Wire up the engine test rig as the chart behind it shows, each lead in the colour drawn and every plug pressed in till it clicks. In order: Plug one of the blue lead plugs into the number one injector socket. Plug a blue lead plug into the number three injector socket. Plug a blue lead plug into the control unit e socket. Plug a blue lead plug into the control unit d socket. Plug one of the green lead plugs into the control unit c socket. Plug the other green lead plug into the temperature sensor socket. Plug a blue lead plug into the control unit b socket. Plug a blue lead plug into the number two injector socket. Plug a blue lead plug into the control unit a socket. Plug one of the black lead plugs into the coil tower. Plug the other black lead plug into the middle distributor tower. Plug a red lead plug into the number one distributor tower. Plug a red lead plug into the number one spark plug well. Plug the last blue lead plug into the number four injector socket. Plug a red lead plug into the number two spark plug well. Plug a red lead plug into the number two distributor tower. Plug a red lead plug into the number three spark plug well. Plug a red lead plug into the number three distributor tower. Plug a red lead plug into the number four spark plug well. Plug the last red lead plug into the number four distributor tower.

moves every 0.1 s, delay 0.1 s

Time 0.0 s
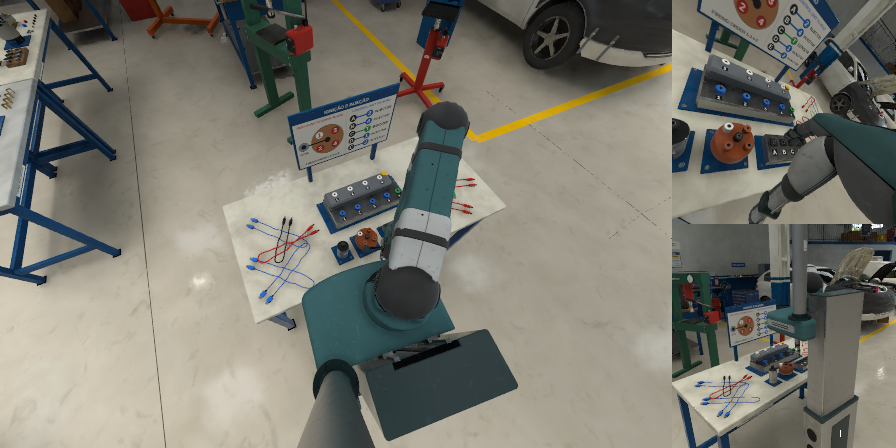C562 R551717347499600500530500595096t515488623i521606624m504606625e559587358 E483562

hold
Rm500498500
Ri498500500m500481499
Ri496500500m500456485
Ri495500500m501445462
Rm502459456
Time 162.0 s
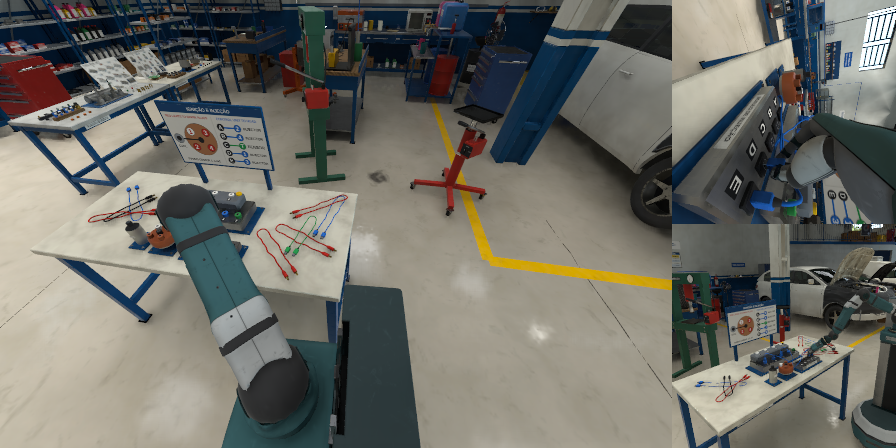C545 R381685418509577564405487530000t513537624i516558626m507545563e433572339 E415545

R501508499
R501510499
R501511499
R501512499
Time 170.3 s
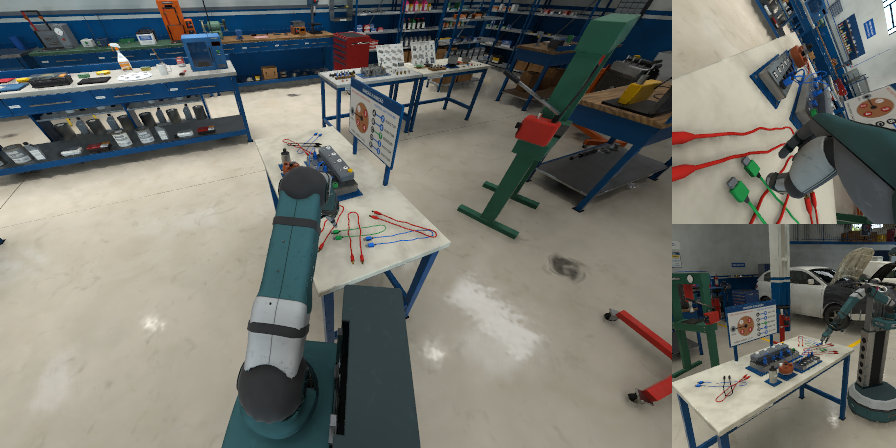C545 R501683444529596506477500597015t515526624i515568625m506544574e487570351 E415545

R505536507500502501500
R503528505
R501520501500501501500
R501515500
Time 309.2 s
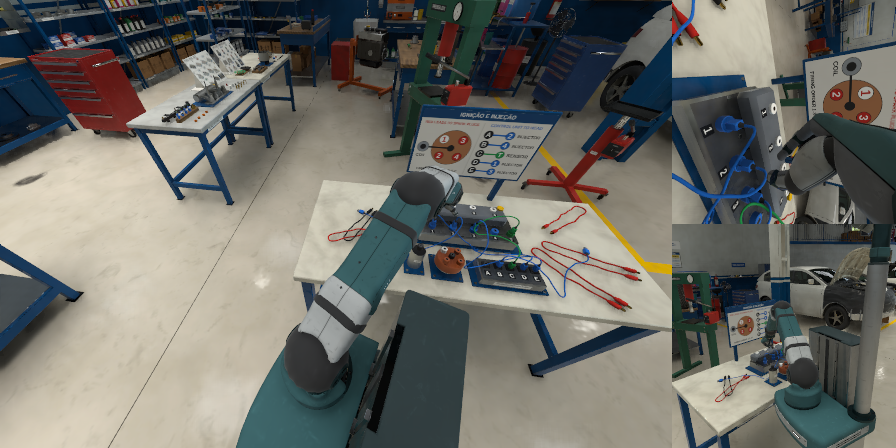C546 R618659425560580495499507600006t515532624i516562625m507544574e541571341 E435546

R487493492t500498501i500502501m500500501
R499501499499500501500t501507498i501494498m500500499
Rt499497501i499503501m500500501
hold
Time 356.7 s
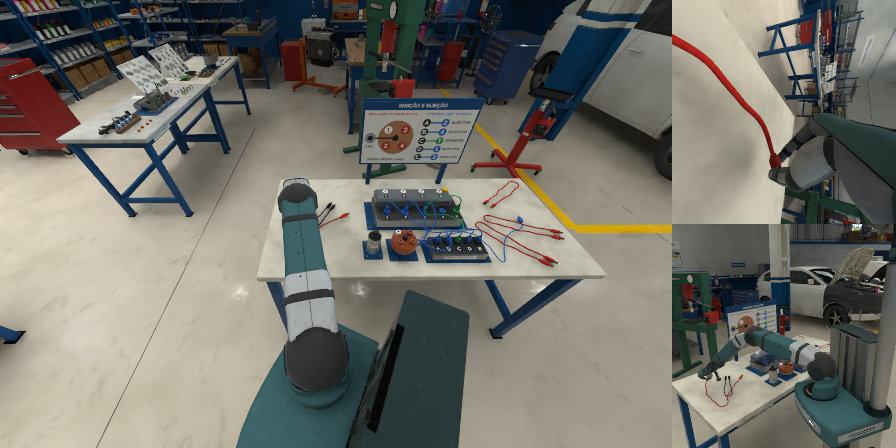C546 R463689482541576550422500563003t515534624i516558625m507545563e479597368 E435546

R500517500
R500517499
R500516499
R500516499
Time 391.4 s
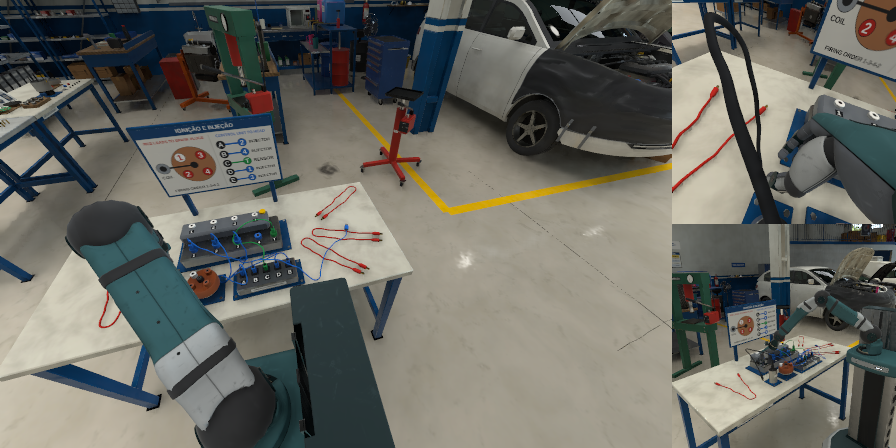C545 R342678379465590474485522596013t515527624i515567626m506543574e414566319 E397545

R497515497
R493529495500499500500
R492533495500498500500
R494528496
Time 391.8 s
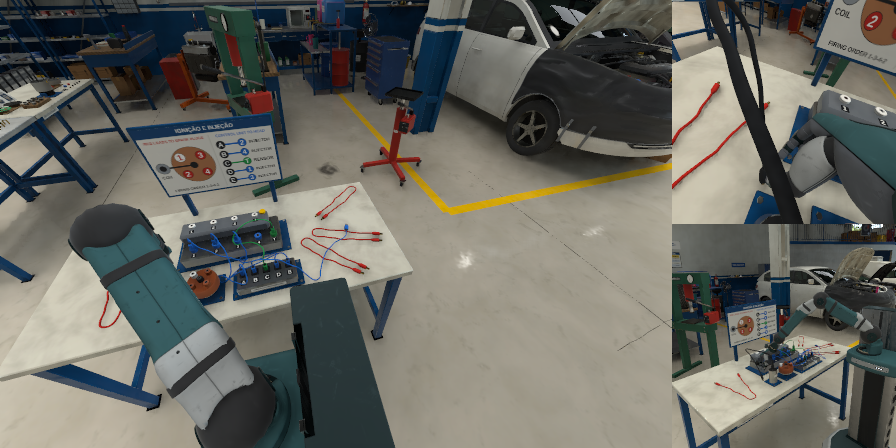C545 R340685378466590473483522596013t515527624i515567626m506543574e411572321 E397545

R496520497500499500500
R497515497
R497512498
R498510498
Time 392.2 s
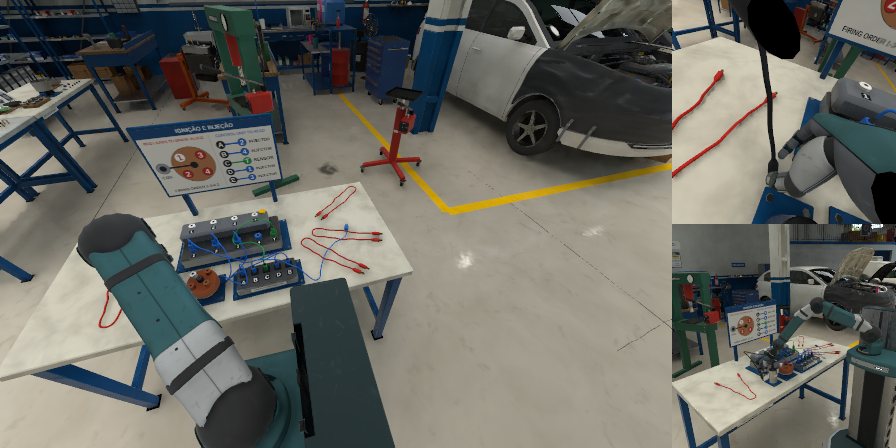C545 R339693377466590473482522596013t515527624i515567626m506543574e408577322 E397545

hold
hold
hold
hold
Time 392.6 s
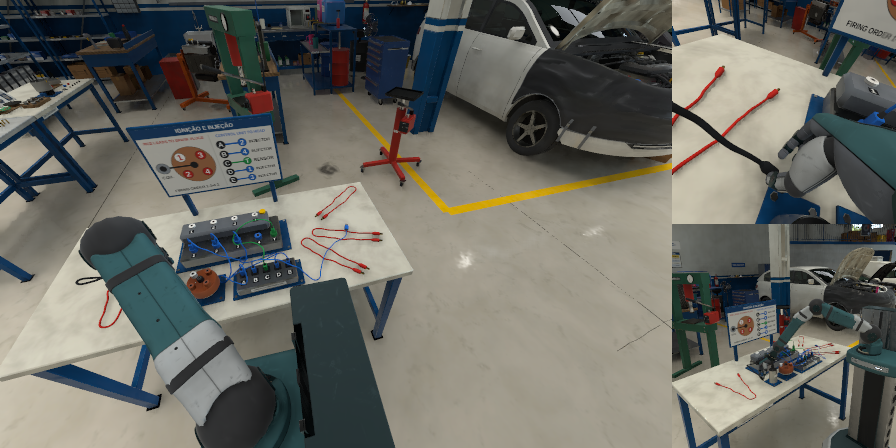C545 R338695376466590473482522596013t515527624i515567626m506543574e408578322 E397545

hold
hold
hold
hold
R500501500
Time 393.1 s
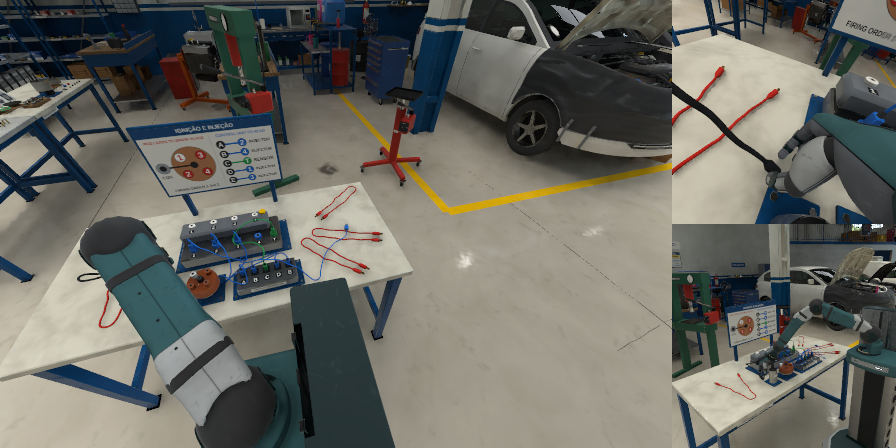C545 R338695376466590473482522596013t515527624i515567626m506543574e408578322 E397545

R498502497500499500500
R496504494500498500500
R497503494
hold
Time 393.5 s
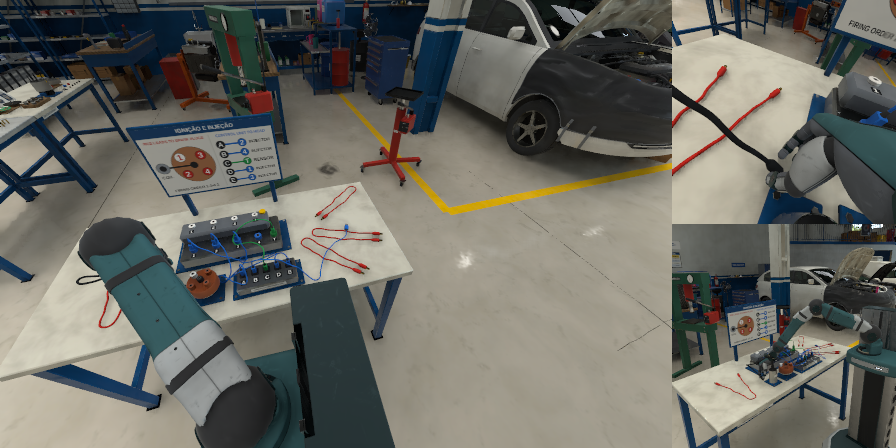C545 R337696375467590472481522596013t515527624i515567626m506543574e407578322 E397545

hold
hold
R500500501
hold
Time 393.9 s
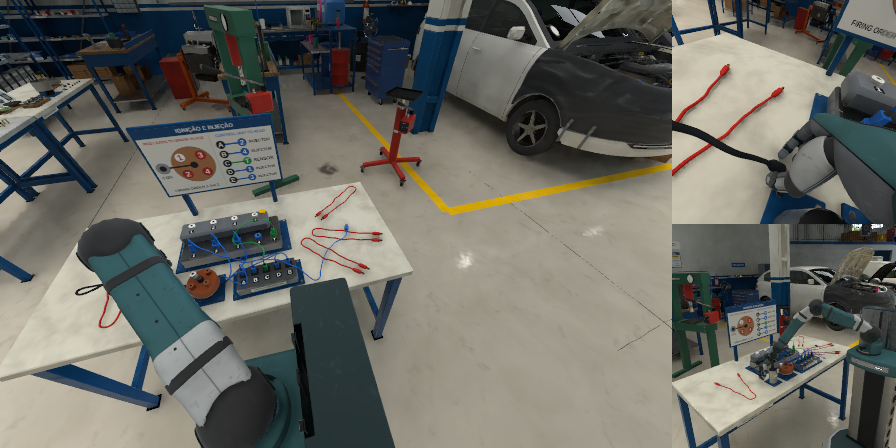C545 R337696374467590472481522596013t515527624i515567626m506543574e407578322 E397545

Rt500505500i500494500
hold
Rt500505500i500494500
Rt500504500i501493500
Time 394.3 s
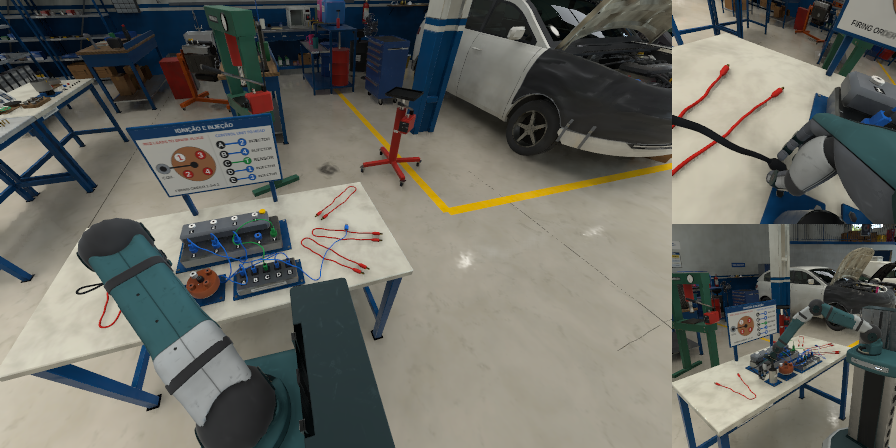C545 R337696374467590472481522596008t515530624i515563626m506543574e407578322 E397545

Rt500503499i501495498
Rt501509497i502489496m500500498
Rt501515495i502485494m500500497
Rt501516495m500500497
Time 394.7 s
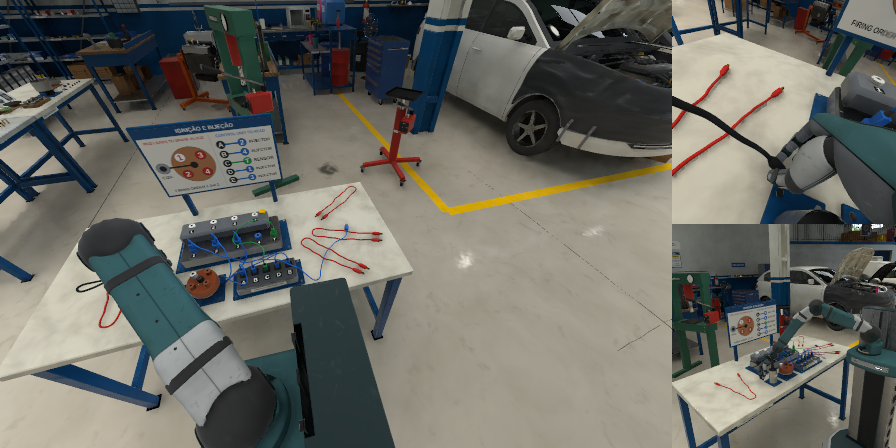C545 R337696374467590472481522596004t515532624i516558625m506543573e407578322 E397545

Rt501516495i502485495m500500497
Rm500500497
Ri503485494m500500497
Rm500500497
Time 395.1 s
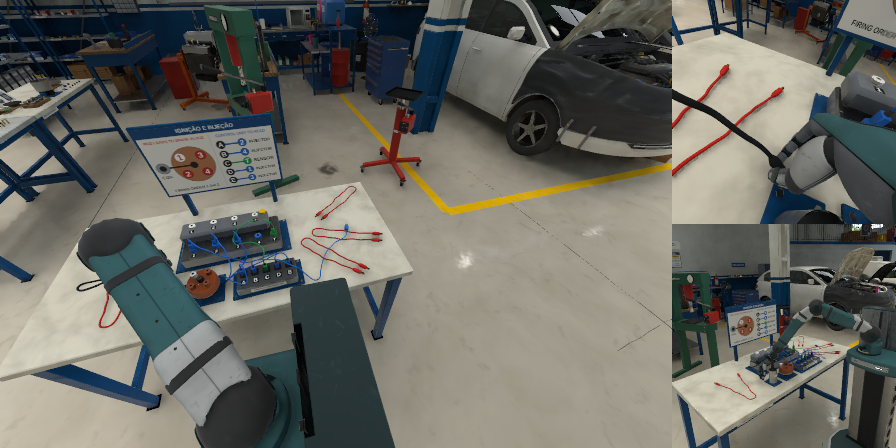C545 R337696374467590472481522596003t515533624i516558625m507543569e407578322 E397545

hold
Rm500500497
hold
Rt502516495m500500497
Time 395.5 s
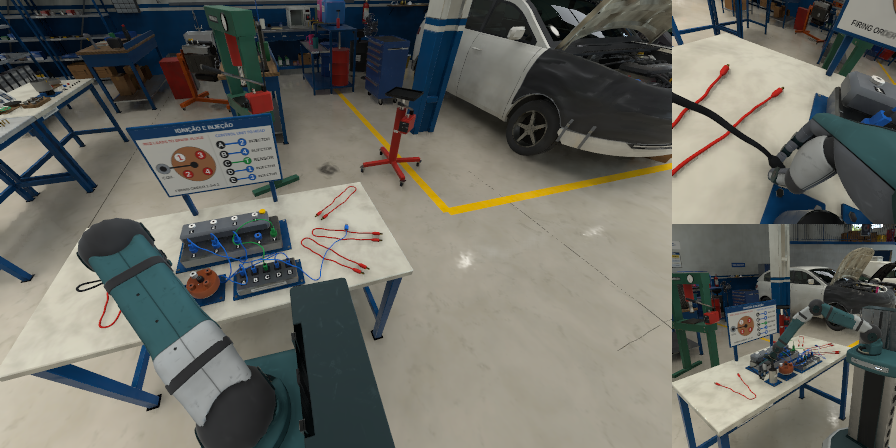C545 R337696374467590472481522596003t515533624i517558625m507544567e407578322 E397545

hold
hold
Rm500501499
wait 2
R502493501
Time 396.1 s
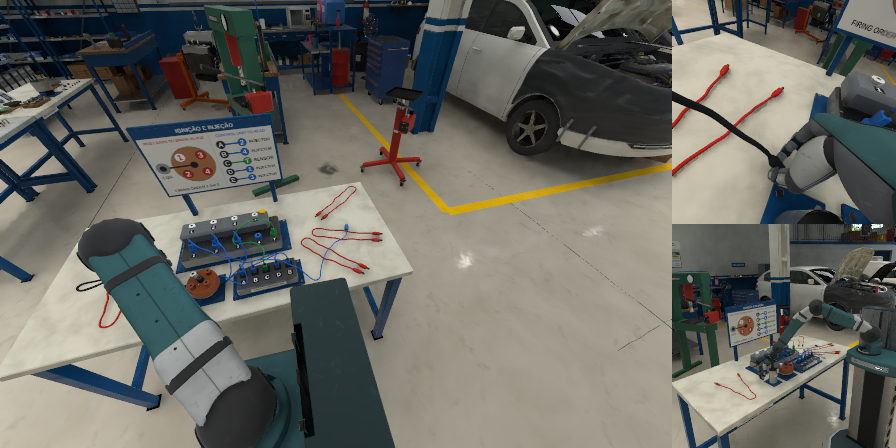C545 R337696374467590472481522596003t516533624i517558625m507544563e407578322 E397545

R503486502
R503482503500501500500
R503482502
R502482501
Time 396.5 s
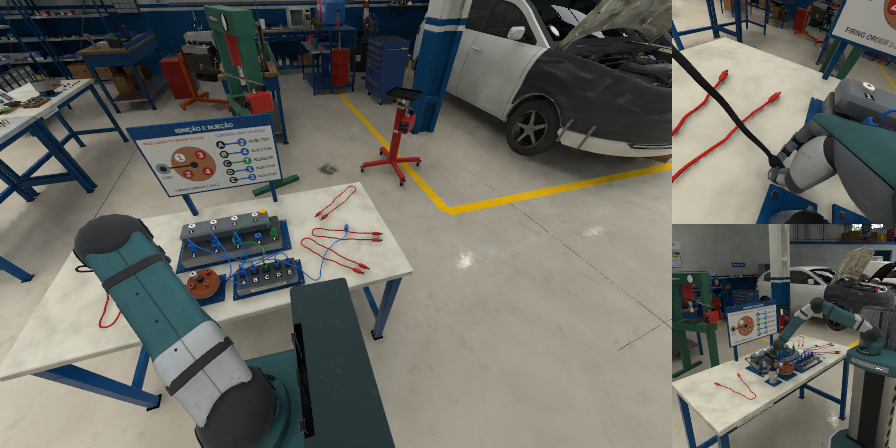C545 R338690375466590472482522596003t516533624i517558625m507545563e409574321 E397545

R502482501
R501482501
R501482501
R501482501
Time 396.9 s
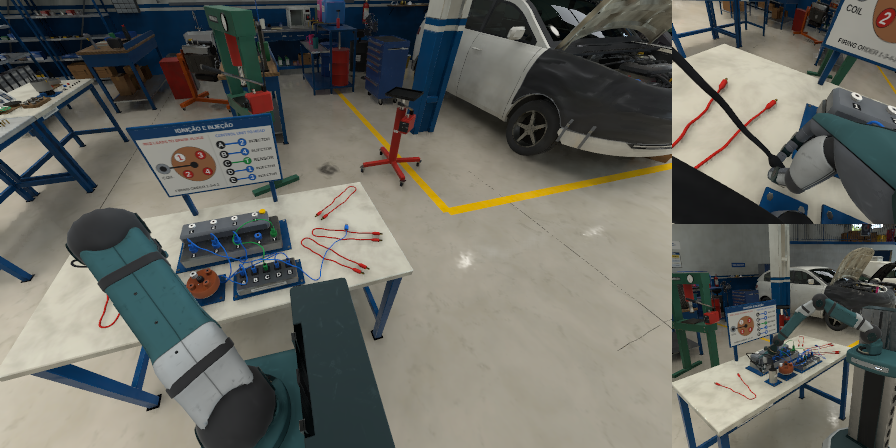C545 R339683376466590473482522596003t516533624i517558625m507545563e411570319 E397545

R502484501
R501489501
hold
hold
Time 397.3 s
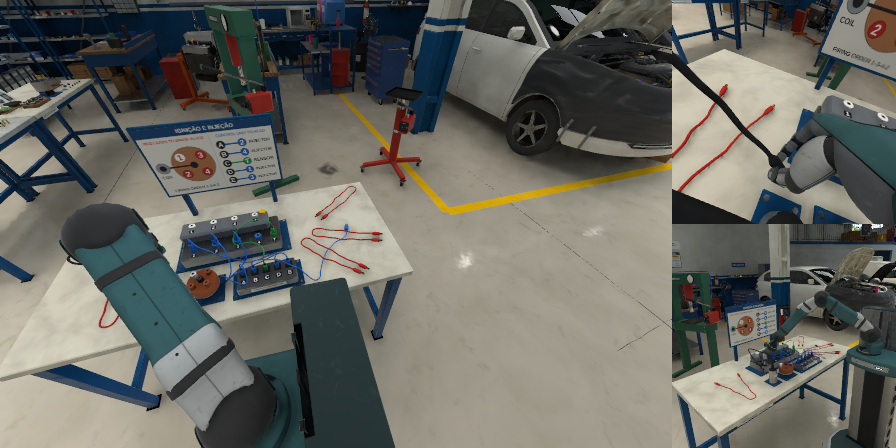C545 R339678376467590473482522596003t516533624i517558625m507545563e413566318 E397545

hold
hold
R514486501501505504500
R529472502501510507500t503516495m500501499
R538464502502513510500
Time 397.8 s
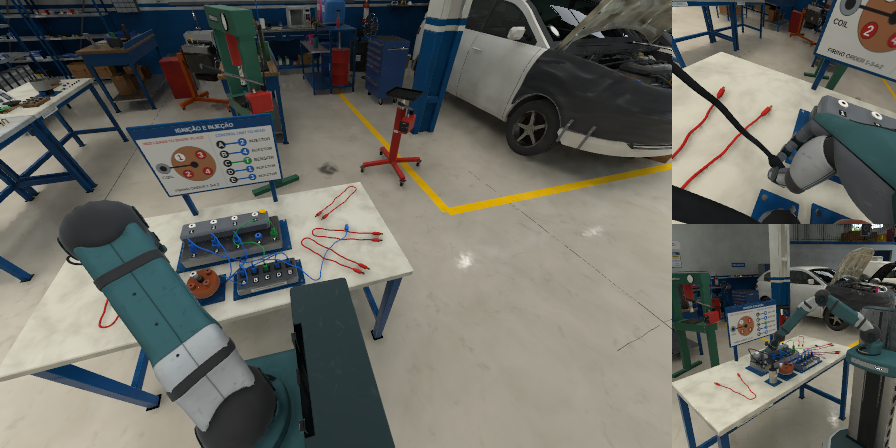C545 R345673377461589476487520597003t516533624i517558625m507545563e418561316 E397545

R538468501502514510500
R537476499502514511500
R537482496502514512500
R536490493502514514500
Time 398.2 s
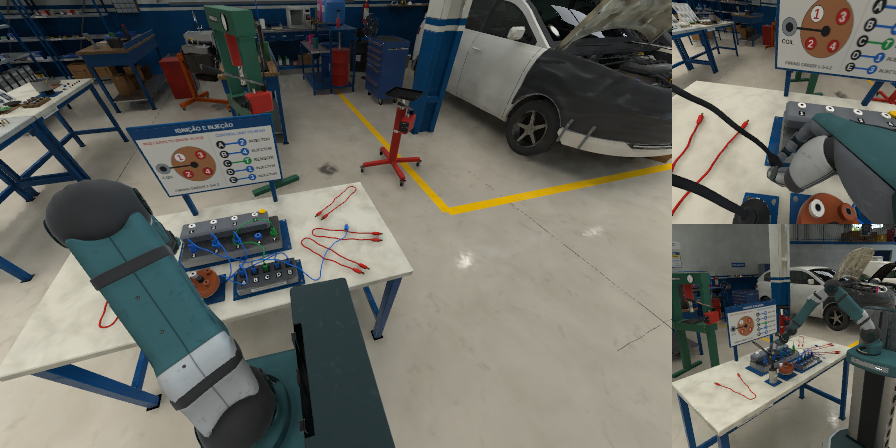C545 R359661377443581488504516599004t517533624i517558625m507546562e428549310 E397545

R533497491502514515500
R532501490502513515500
R531502490502513515500
R531502490502513516500
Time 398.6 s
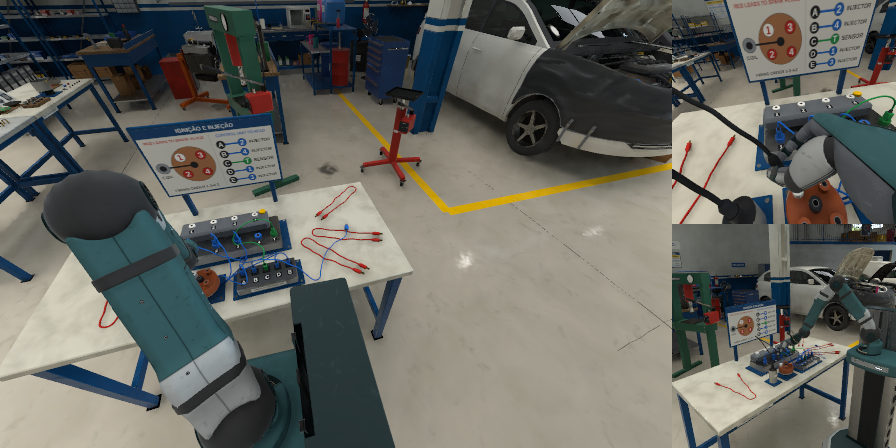C545 R372660373426567504519516597004t518533624i517558625m507546562e433545309 E397545

R529503490503512516500
R526503491502510514500
R521502493502508511500
R512501496501504507500
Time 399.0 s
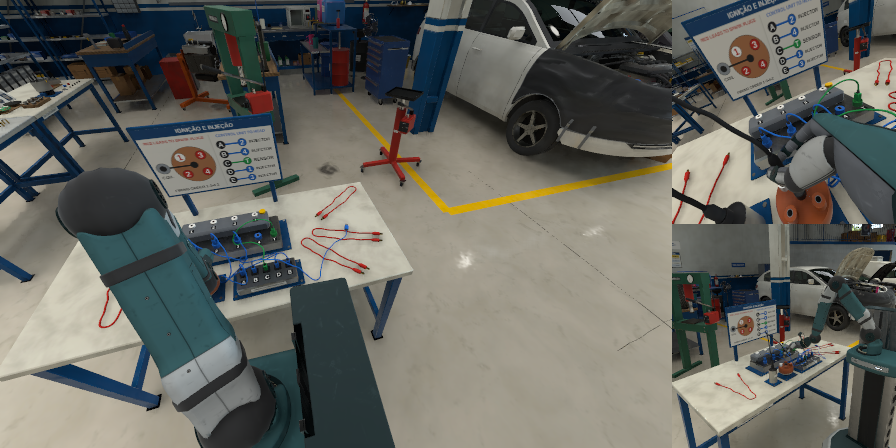C545 R382660370416551517530518594004t518533624i517558625m507546562e434547311 E397545

Rt500515495
hold
R500500500500500500500
R500500500
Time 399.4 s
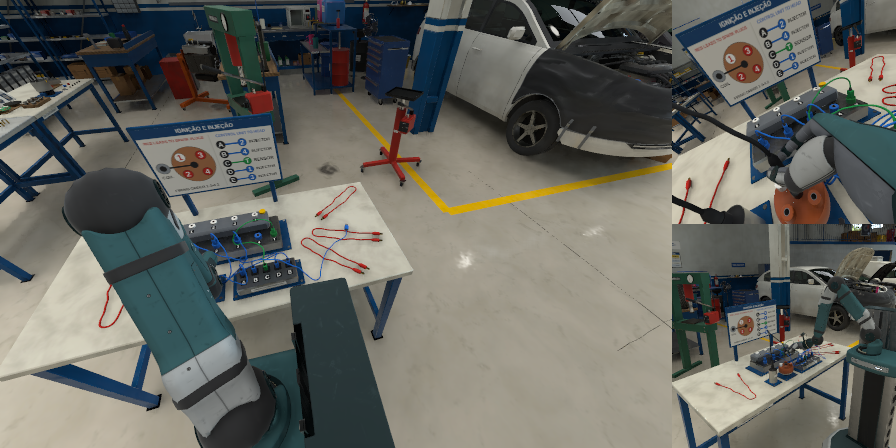C545 R383660370415549519531518593004t517533624i517558625m507546562e434547312 E397545

hold
hold
hold
hold
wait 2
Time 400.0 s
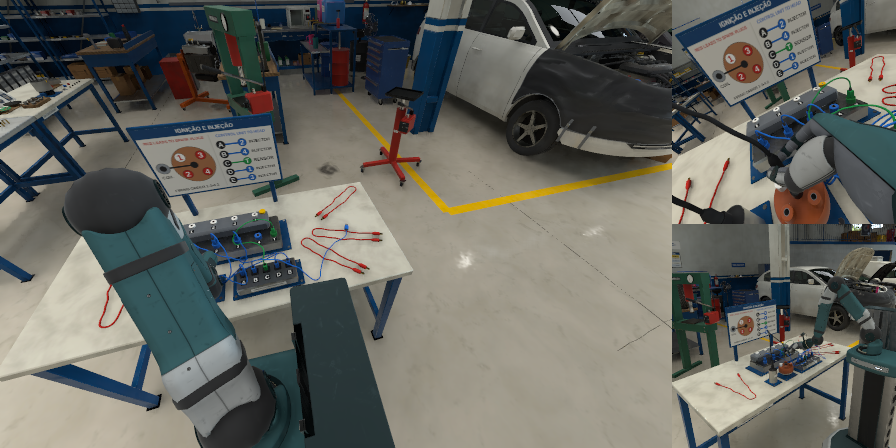C545 R383660370415549519531518593004t517533624i517558625m507546562e434547312 E397545

hold
hold
hold
hold
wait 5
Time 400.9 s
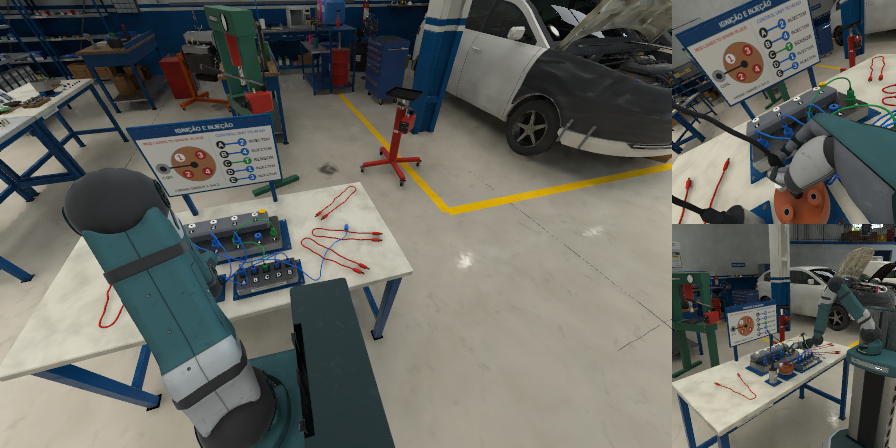C545 R383660370415549519531518593004t517533624i517558625m507546562e434547312 E397545

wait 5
Rt499515495
hold
hold
hold
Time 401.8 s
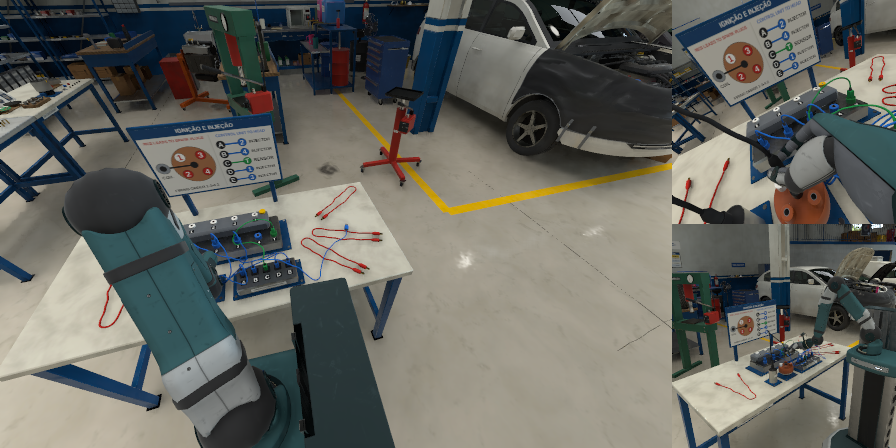C545 R383660370415549519531518593004t516533624i517558625m507546562e434547312 E397545

hold
hold
hold
hold
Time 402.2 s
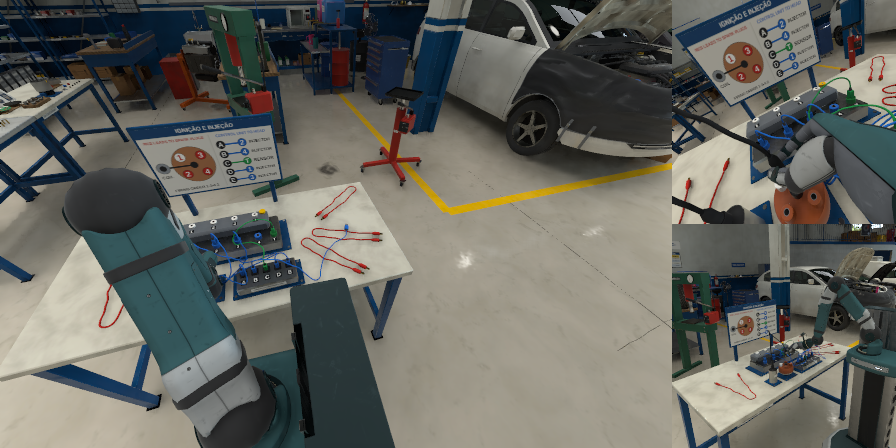C545 R383660370415549519531518593004t516533624i517559625m507546562e434547312 E397545

hold
hold
hold
hold
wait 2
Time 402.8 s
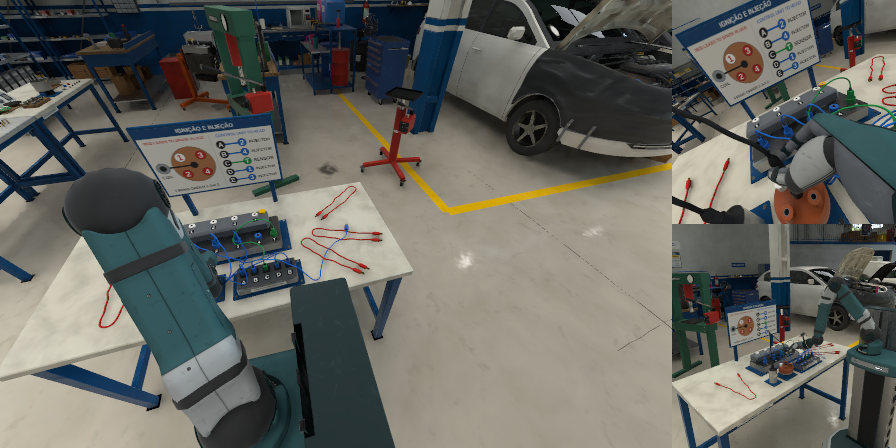C545 R383660370415549519531518593004t516533624i517559625m507546562e434547312 E397545

hold
hold
hold
Rt502515495
hold
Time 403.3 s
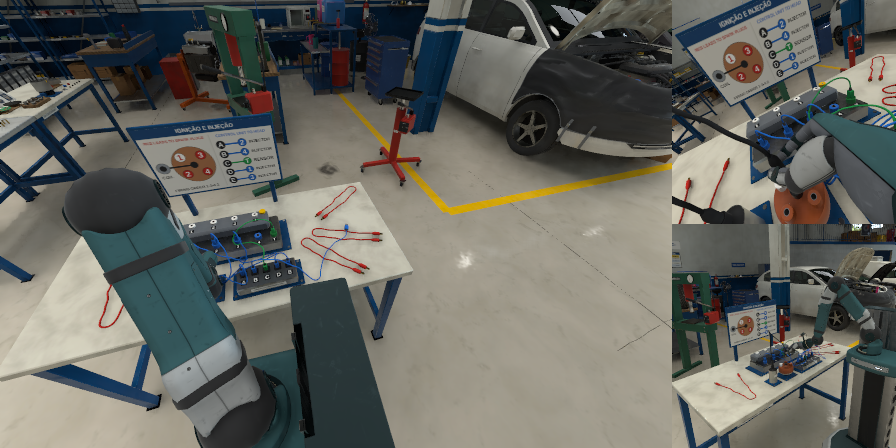C545 R383660370415549519531518593004t516533624i517559625m507546562e434547312 E397545

hold
hold
hold
hold
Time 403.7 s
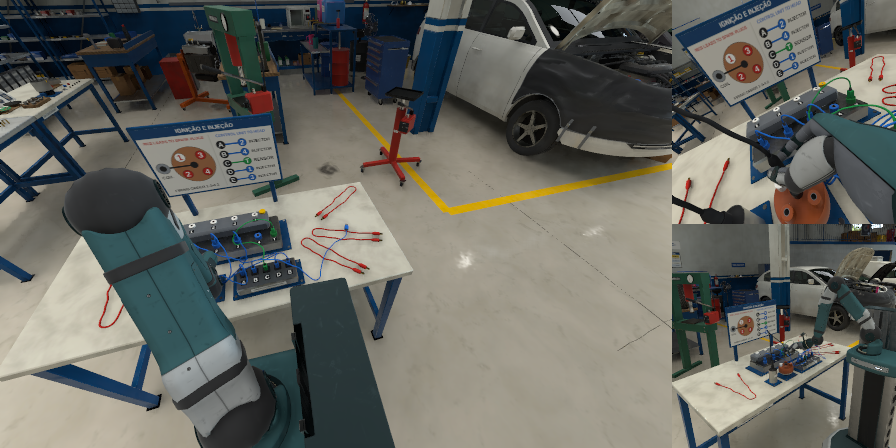C545 R383660370415549519531518593004t516533624i517559625m507546562e434547312 E397545

hold
hold
hold
hold
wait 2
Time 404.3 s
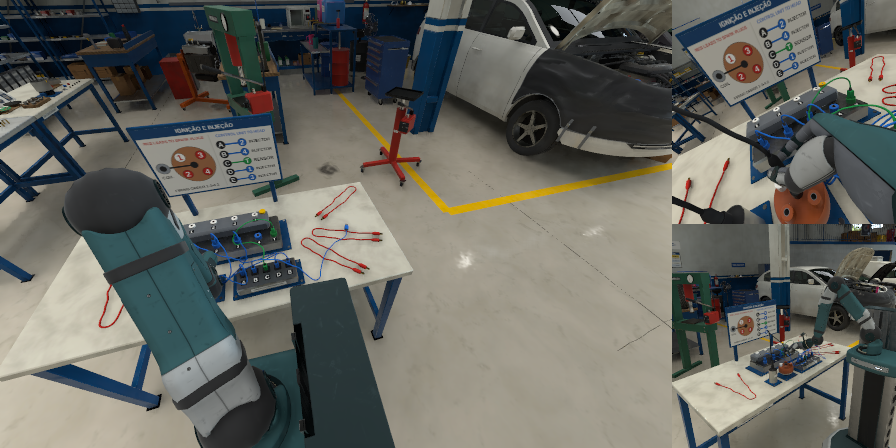C545 R383660370415549519531518593004t517533624i517559625m507546562e434547312 E397545

hold
hold
hold
hold
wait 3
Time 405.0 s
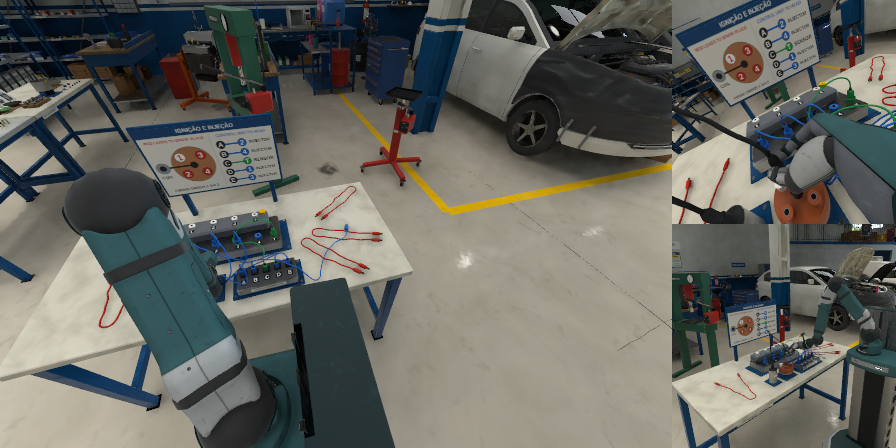C545 R383660370415549519531518593004t517533624i517558625m507546562e434547312 E397545

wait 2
R499509501
R498519502
R497524503
R498522503
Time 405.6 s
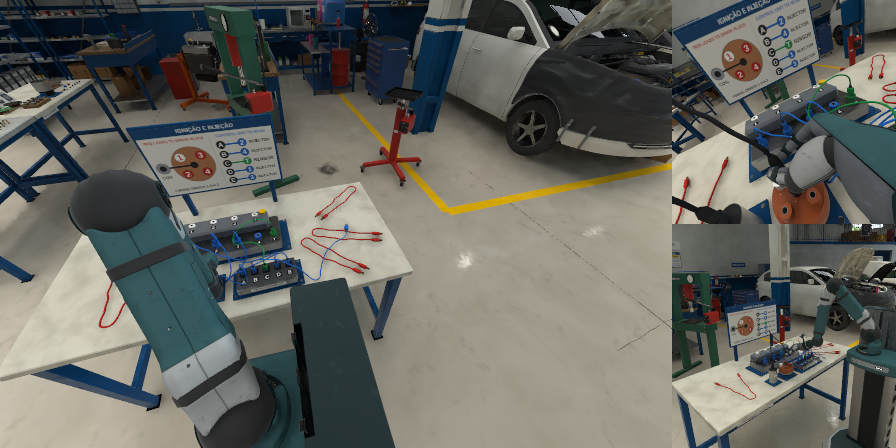C545 R383665370415549519531518593004t517533624i517558625m507546562e431552317 E397545

R499516501
R500510500
R500506500
R500505500
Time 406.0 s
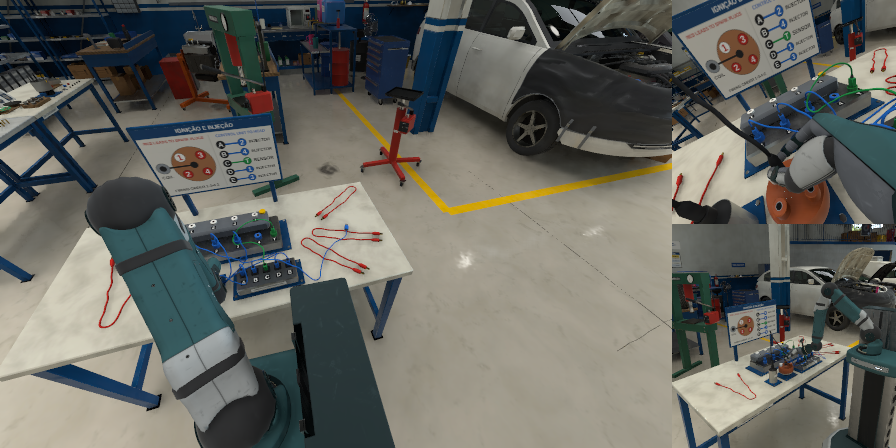C545 R382671371415549519531518593004t517533624i517558625m507546562e428556320 E397545

R500505500
R500505500
R500504500
R501504500
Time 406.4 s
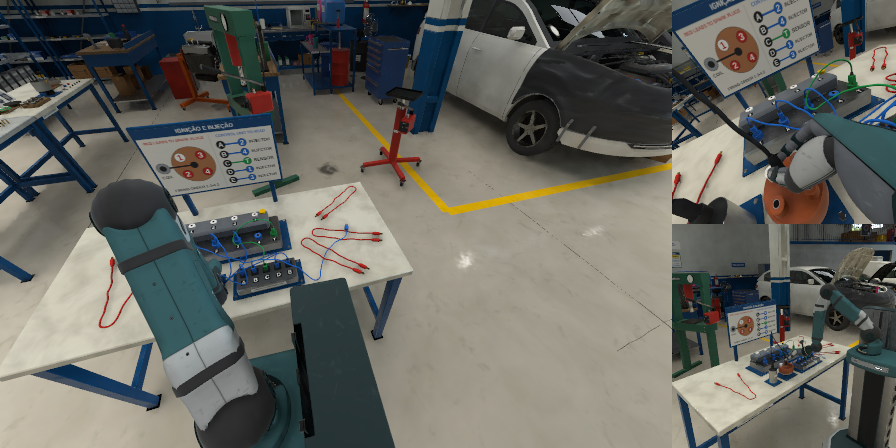C545 R382673371415549519531518593004t517533624i517558625m507546562e427558322 E397545

R500506500t500516494i502486495
R500507500
R500507499
hold
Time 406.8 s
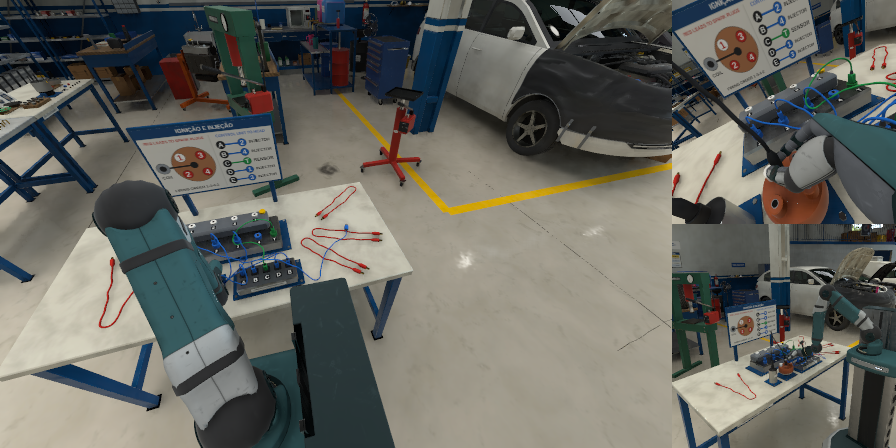C545 R382674371415549519531518593003t519534624i517559625m507545562e427559323 E397545

Rt497514495i501485494
hold
hold
hold
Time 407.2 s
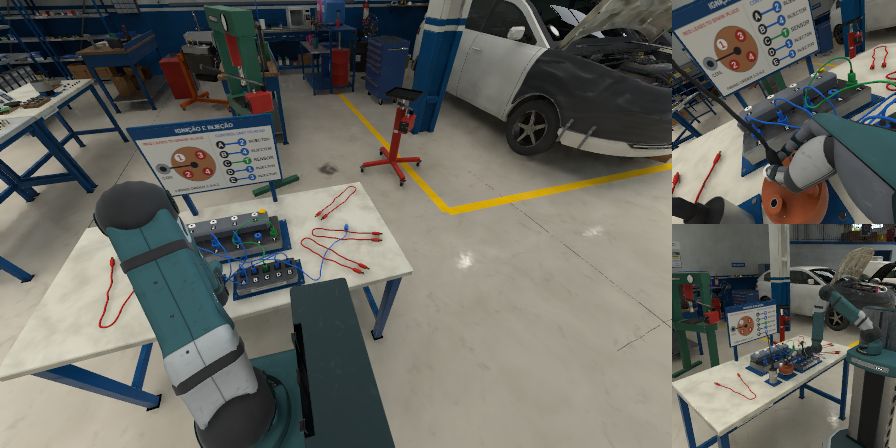C545 R382674371415549519531518593003t519534623i517559625m507545562e427559323 E397545

hold
hold
hold
R500496499
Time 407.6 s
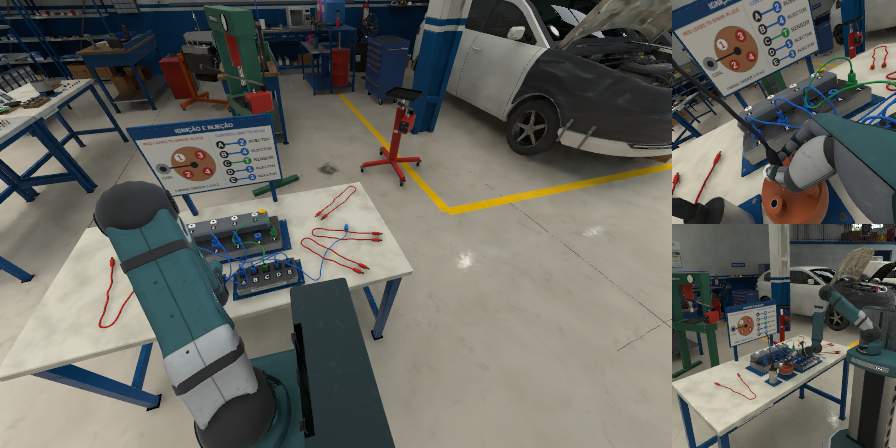C545 R382674371415549519531518593003t519534623i516559625m507545562e427559323 E397545

R500489499500500500500
R500484499502500502500
R501483498503500503500
R501483498504500503500
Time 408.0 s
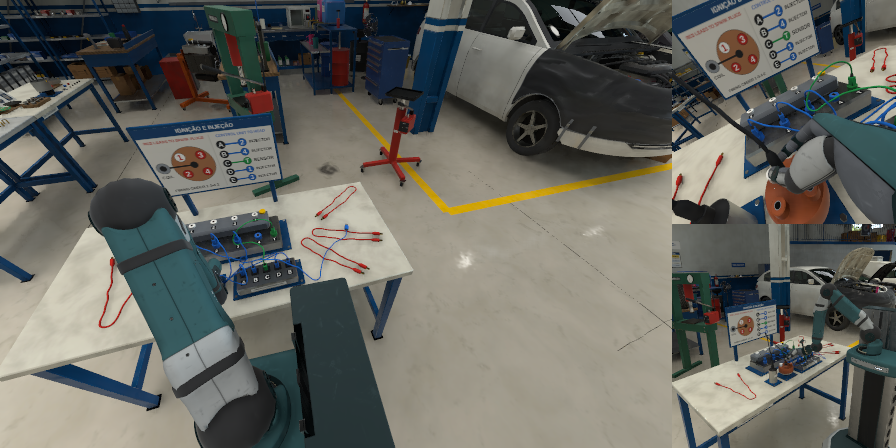C545 R382670371414547520531517594003t516534623i516559625m507545562e429556320 E397545

R501483499505500504500
R501483499505500504500
R501485499504500504500
R500490499
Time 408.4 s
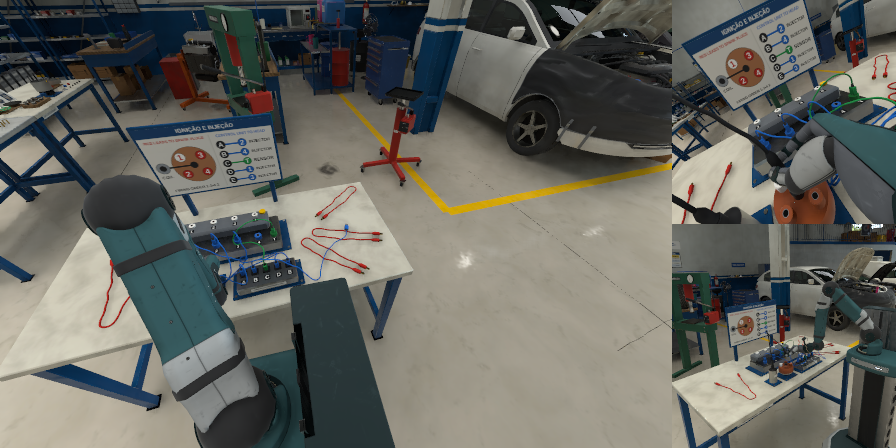C545 R383664370412543522530513594003t515534623i516559625m507545562e430554318 E397545

hold
hold
hold
hold
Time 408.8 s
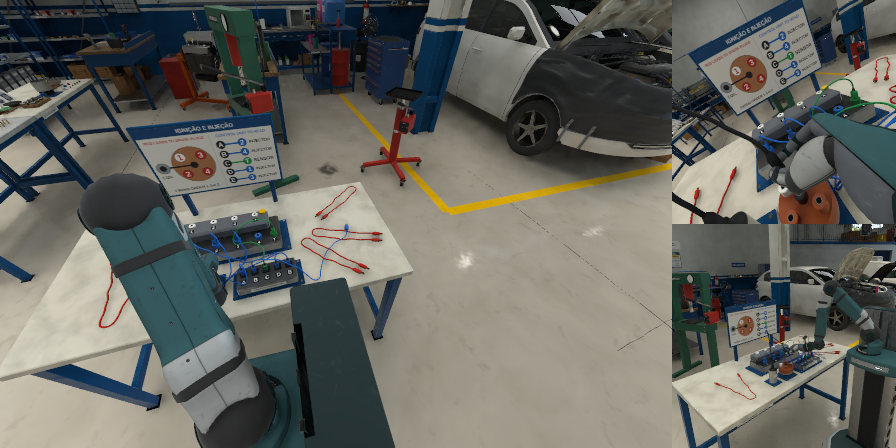C545 R383661370412540523530511595003t515534623i516559625m507545562e430553317 E397545

hold
hold
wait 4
R500500500501500501500
R500501499505500504500
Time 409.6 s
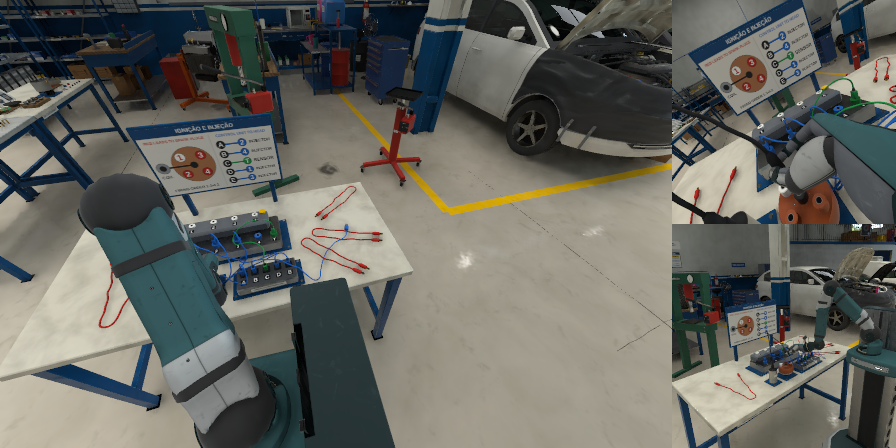C545 R383661370411540523530511595003t515534623i516559625m507545562e430553318 E397545

R501503499509500507500
R501504499512500509500
R501503498512500510500
R501502498508500507500
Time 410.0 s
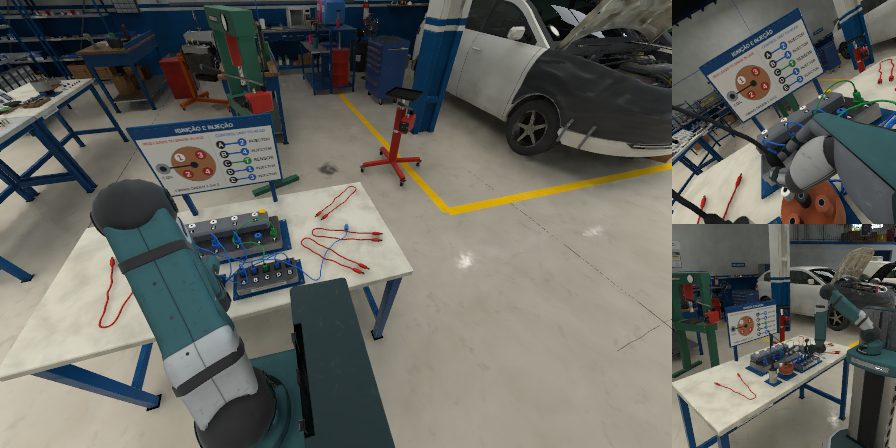C545 R383662370408529528530502595003t515534623i516559625m507545562e425562325 E397545

hold
hold
hold
hold
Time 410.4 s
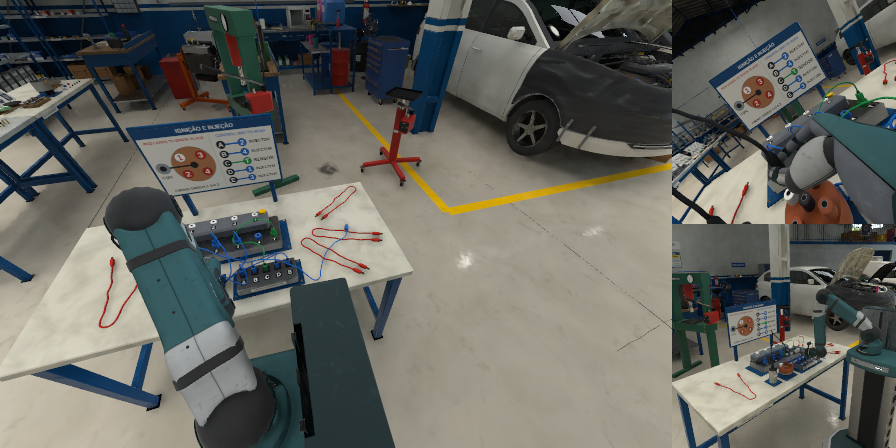C545 R383662370407523529530499595003t515534623i516559625m507545562e424565326 E397545

hold
hold
hold
hold
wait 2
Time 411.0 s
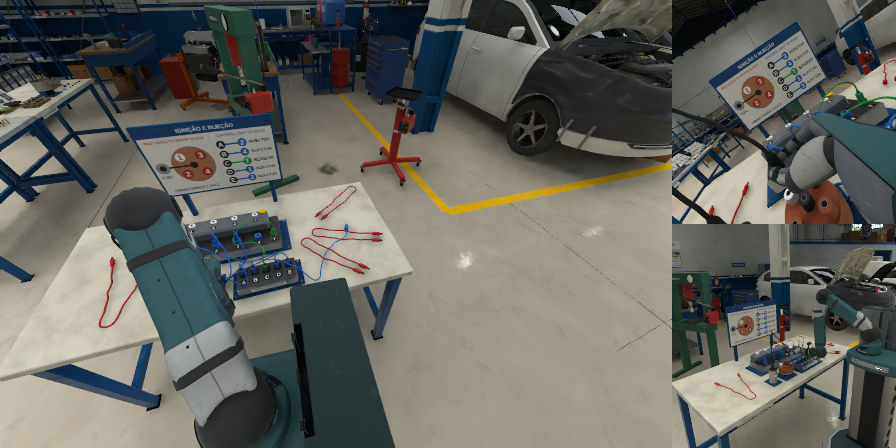C545 R383662369407523529530499595003t515534623i516559625m507545562e424565326 E397545

hold
hold
R500500500504500503500
R500500500507500505500
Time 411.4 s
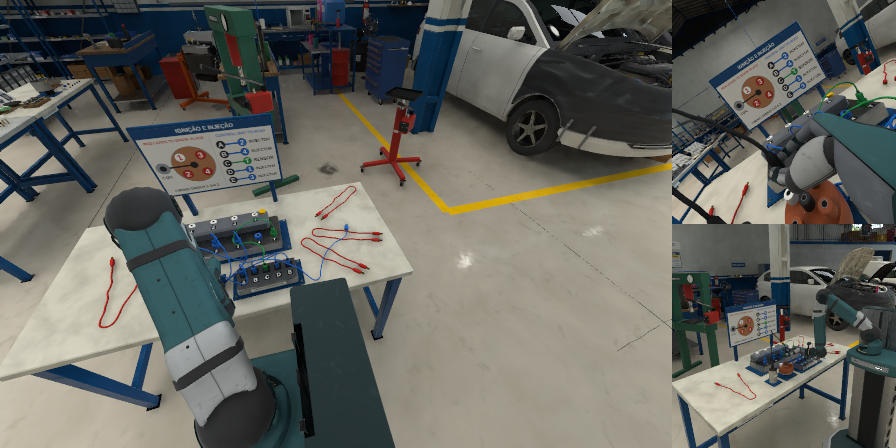C545 R383662370407523529530498595003t515534623i516559625m507545562e424565326 E397545

R500501500509500506500
R500501500508500506500t502514495
R500501500505500504500
hold
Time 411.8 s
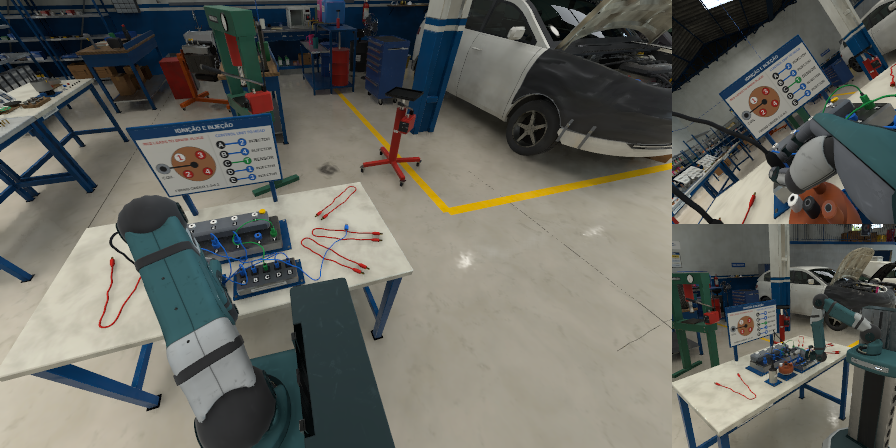C545 R383662370406512531530490595003t515534623i516559625m507545562e421573330 E397545

hold
hold
hold
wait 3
R500510499
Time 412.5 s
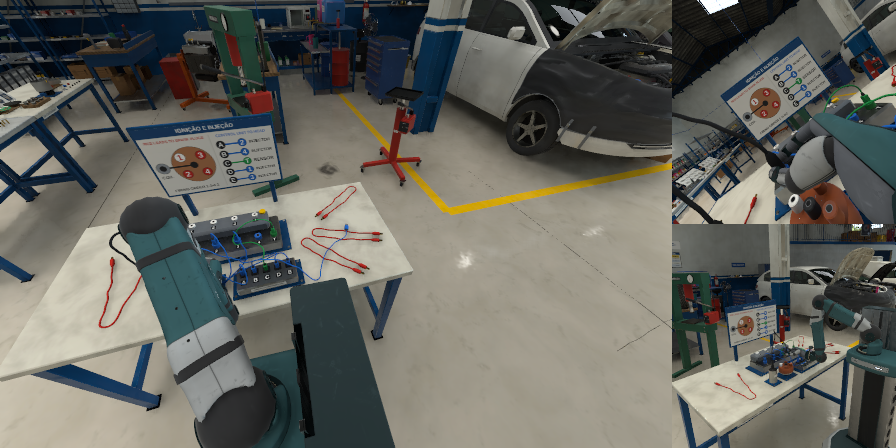C545 R383662370406511531530489595003t515534623i516559625m507545562e421574331 E397545

R500520498
R501526498
R501524499
R501517499
